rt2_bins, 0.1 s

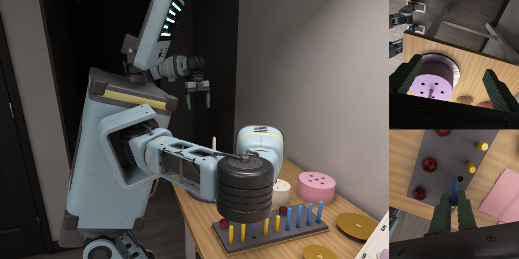R 347 -323 1002, 1 0 -100, 55 -83 0, 11. L 405 284 1156, 0 -15 -99, 100 0 0, 90. Base. Camera -67 -913 1478, 33 88 -33, 93 -36 -1

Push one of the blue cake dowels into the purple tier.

0 131 145 134 129 129 116 235 128 128 128 128 128 128 46 128 128 128
